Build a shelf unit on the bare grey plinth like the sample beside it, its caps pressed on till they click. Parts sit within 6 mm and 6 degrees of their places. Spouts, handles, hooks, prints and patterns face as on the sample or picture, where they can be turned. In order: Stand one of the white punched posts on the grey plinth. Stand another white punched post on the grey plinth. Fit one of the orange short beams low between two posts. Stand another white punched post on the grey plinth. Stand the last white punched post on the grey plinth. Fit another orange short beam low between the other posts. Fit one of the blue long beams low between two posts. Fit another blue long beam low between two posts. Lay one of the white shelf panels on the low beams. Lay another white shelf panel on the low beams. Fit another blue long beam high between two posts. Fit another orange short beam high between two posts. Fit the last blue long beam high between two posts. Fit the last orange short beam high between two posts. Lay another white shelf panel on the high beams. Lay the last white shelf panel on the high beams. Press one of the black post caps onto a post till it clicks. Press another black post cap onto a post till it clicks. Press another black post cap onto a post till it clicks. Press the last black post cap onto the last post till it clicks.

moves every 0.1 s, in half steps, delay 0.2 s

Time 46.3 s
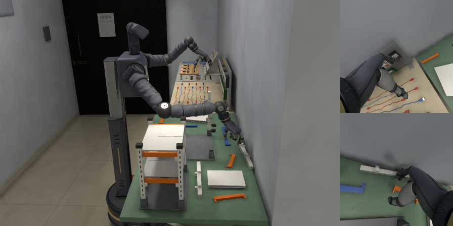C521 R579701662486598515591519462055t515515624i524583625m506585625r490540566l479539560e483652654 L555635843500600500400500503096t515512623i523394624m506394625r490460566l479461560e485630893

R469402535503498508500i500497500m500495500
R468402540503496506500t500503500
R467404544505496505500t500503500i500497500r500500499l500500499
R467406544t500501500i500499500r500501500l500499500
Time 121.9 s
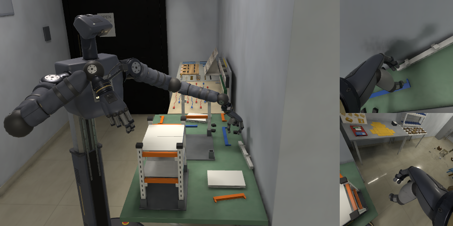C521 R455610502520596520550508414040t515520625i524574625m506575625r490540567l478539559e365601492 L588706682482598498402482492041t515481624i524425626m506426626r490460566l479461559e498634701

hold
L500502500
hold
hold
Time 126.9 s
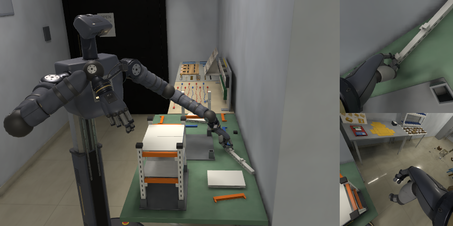C521 R455610502520596520550508414040t515520625i524574625m506575625r490540567l478539559e365601492 L565723665483598499402483492000t533422594i528391621m506460564r490462559l478462555e487642707

L502462500i500500501
L503456504i500499500
L503456504
L500466502
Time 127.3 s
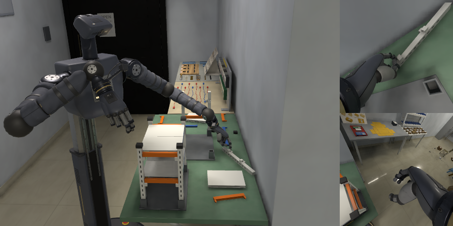C521 R455610502520596520550508414040t515520625i524574625m506575625r490540567l478539559e365601492 L564716664483598499402483492000t533422594i529391622m506460564r490462559l478462555e487638710

L500474500
hold
L500496500
hold
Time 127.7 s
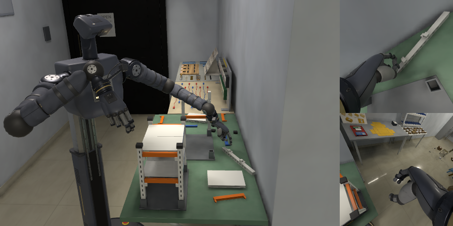C521 R455610502520596520550508414040t515520625i524574625m506575625r490540567l478539559e365601492 L564710664483598499402483492000t533422594i529390621m506460564r490462559l478462555e488635712

hold
Lt500501502i499500500m500500501
Lt498515516i498501501m500502513
Lt493544530i496502502m499490541r500500502l500500501
Lt487571528i496504503m500459556r500500503
Lt486569513m500436544r500498506l501500502
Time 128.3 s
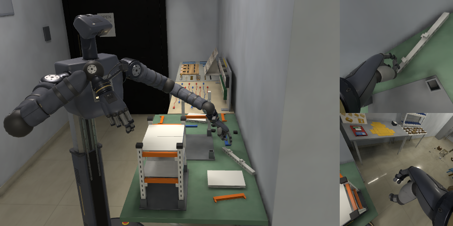C521 R455610502520596520550508414040t515520625i524574625m506575625r490540567l478539559e365601492 L564710664482598499402482492000t532431605i528390622m506462573r490462559l478462555e488635712

Lt488549498m501452519l501499504
Lm502471502
hold
Lr500500501
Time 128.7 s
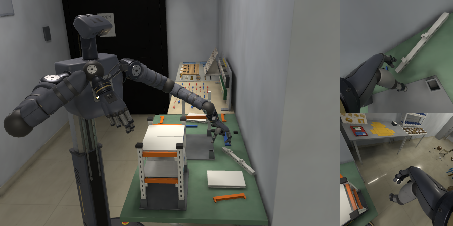C521 R455610502520596520550508414040t515520625i524574625m506575625r490540567l478539559e365601492 L564710664482598499402482492094t517507625i524394624m506402626r490460565l479462558e488635712

hold
Lm500499500
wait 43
L493500493t500487502i499507501m500507500
L485498484500500498500t500482502i499512501m500512500
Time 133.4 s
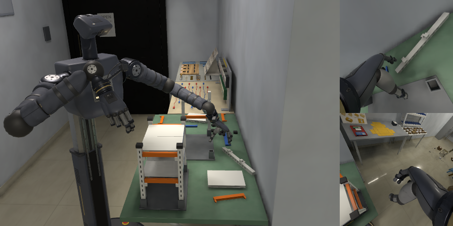C521 R455610502520596520550508414040t515520625i524574625m506575625r490540567l478539559e365601492 L564710664482598499402482492096t515512623i524394624m507394625r490460566l479461559e488635712

L476492477495504495500t500484501i500513500m500511500
L471482472491508491500t500489500i500511500m500512500
L471460470486512486500t500488500i500512500m500512500
L473440470483516482500t500487500i500512500m500512500
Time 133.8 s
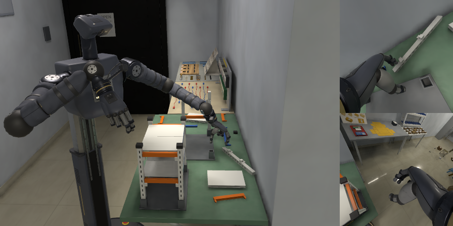C521 R455610502520596520550508414040t515520625i524574625m506575625r490540567l478539559e365601492 L560708659486599496401486495070t515494625i524410625m507408626r490460566l479461559e486634715

L473422470483520482500t500494500i500512500m500512500e491438542
L473412468483520484500t500497500i500505500m500505500e490436540
L470408466486520488500t500498500i500504500m500506500e485448533
L469408469489520492500t500500499i500501500m500502500e476466528
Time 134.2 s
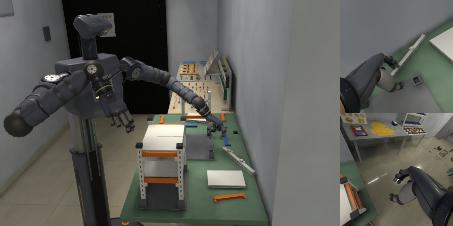C521 R455610502520596520550508414040t515520625i524574625m506575625r490540567l478539559e365601492 L554692652498599484400499509045t515483625i524424625m506422626r490460566l479461559e483622724

L469408473489522496500t501494499i500505499m500505499r500499499l500499499
L468412475491524497500t500498500i500501500m500502500r500499500l500499500
L468418477494524499500t500492499i500504499m500504499r500500499l500500499
L469428481496524501500t500502500i500499500m500499500r500500501l500500501
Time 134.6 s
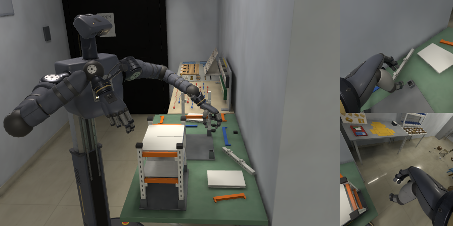C521 R455610502520596520550508414040t515520625i524574625m506575625r490540567l478539559e365601492 L547673646499597477403505526038t515479624i524427625m506426625r490460565l479461559e478617729

L471442484497524505500e489502506
L474454488499522506500t500504501e492514501
L476458492499518504500
L477462496499514504500
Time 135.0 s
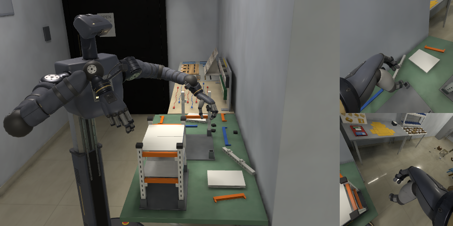C521 R455610502520596520550508414040t515520625i524574625m506575625r490540567l478539559e365601492 L540658642492597476410504543040t515481624i524426625m506426625r490460566l478461560e475617730

L479472497500508502500
L484480499
L490490500
hold
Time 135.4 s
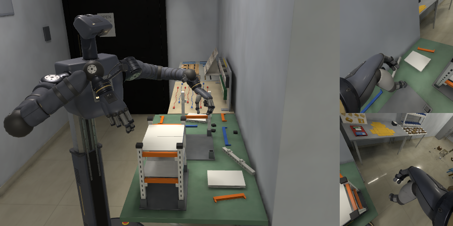C521 R455610502520596520550508414040t515520625i524574625m506575625r490540567l478539559e365601492 L536653641490597476412503548040t515481625i524426625m506425625r490460566l478461560e474618731

L500500500
hold
L500498500
R500490500e500490500 L500490500e500488500
R500474500e500474500 L500476500e500472500
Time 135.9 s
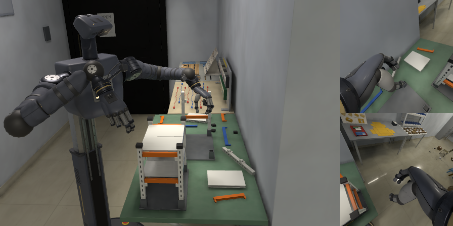C521 R455610502520596520550508414040t515520625i524574625m506575625r490540567l478539559e365601492 L535652641490597476412503548040t515481625i524426625m506425625r490460566l478461560e474619731

R498460500e500460500 L500460500e500458500
R498450500e500454500 L500450500e502454500
R498444500e504450499 L500444500e502454500
R500448500e502452500 L500448500e500456500
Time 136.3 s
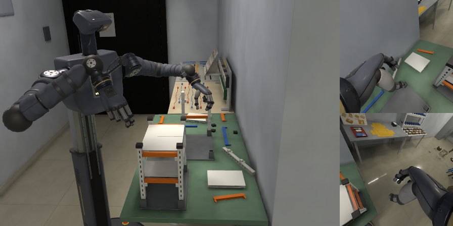C521 R455602502520596520550508414040t515520625i524574625m506575625r490540567l478539559e365593492 L536644641490597476412503548040t515481625i524426625m506425625r490460566l478461560e474611731

R500454500e500454500 L500454500e500456500
R500462500e498458500 L500462500e498456500
R500474500e496466501 L498474500e498460502
Le498480500
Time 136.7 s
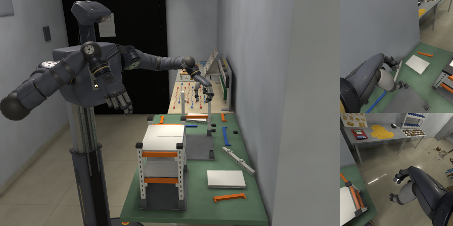C521 R455591502520596520550508414040t515520625i524574625m506575625r490540567l478539559e365583492 L536633641490597476412503548040t515481625i524426625m506425625r490460566l478461560e474601730

L500498500
hold
hold
hold
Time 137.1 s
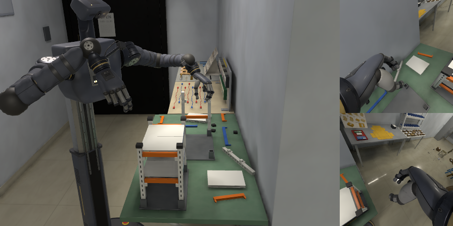C521 R455591502520596520550508414040t515520625i524574625m506575625r490540567l478539559e364581492 L535633641490597476412503548040t515481625i524426625m506425625r490460566l478461560e474599731

R500498500 B500500501
B501500505
B502500512
B503500521
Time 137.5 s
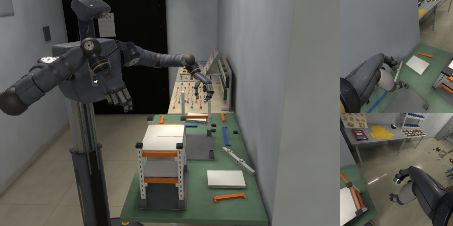C521 R456590502520596520551508414040t515520625i524574625m506575625r490540567l478539559e365581492 L535632642490597476412503547040t515481625i524426625m506425625r490460566l478461560e473599731

L502502502 B503500529
B504500536
L501500504 B506500543
R500498502 B507500549
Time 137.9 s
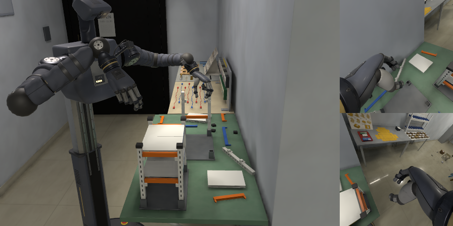C521 R467590507518596522558508419040t515520625i524574625m506575625r490540567l478539559e377581490 L535633653492597475408503540040t515481625i524426625m506425625r490460566l478461560e466599737

R502500502 B507500555
L500500500 B508500561
B509501566
L498500502 B509501571
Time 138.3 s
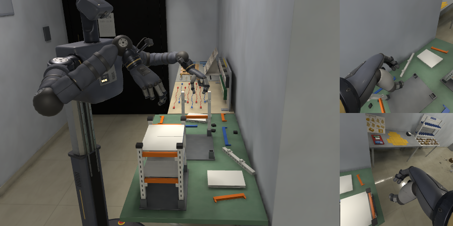C521 R488590519514596525570508429040t515520625i524574625m506575625r490540567l478539559e403581488 L532632675496597474403503525040t515481625i524426625m506425625r490460566l478461560e450599746

B510501574
R500498502 B510501577
B511501580
B511501582
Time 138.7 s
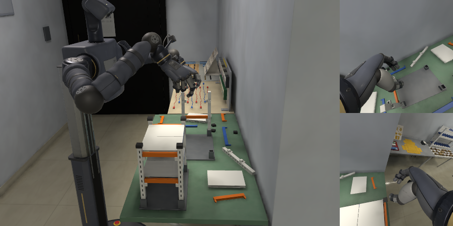C521 R517590545507596527586508449040t515520625i524574625m506575625r490540567l478539559e437581492 L519633706503597474400503499040t515481625i524426625m506425625r490460566l478461560e425599754

L500500502 B511501583
B511501584
B511501583
B511501582
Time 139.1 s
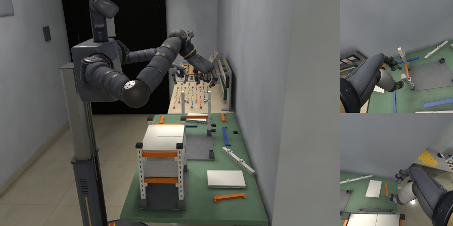C521 R536590573501596528595508469040t515520625i524574625m506575625r490540567l478539559e474581506 L503633731508597475403503478040t515481625i524426625m506425625r490460566l478461560e397599756

B511501580
B510501578
B510501574
B509501570
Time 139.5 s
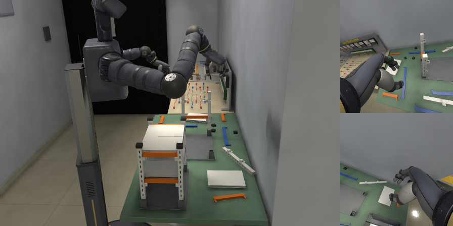C521 R549590608494596528599508493040t515520625i524574625m506575625r490540567l478539559e505581528 L478633753514597478411503455040t515481625i524426625m506425625r490460566l478461560e370599752

B509501565
B508501560
B507501555
R500500498 L502500498 B506501549
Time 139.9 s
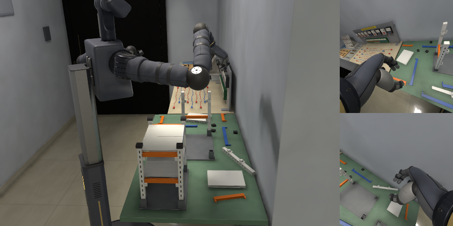C521 R553590638489596526599508513040t515520625i524574625m506575625r490540567l478539559e526581551 L455633766518597481422503438040t515481625i524426625m506425625r490460566l478461560e349599743

B506501542
R499500496 B505501535
B503501528
L502498498 B502501520
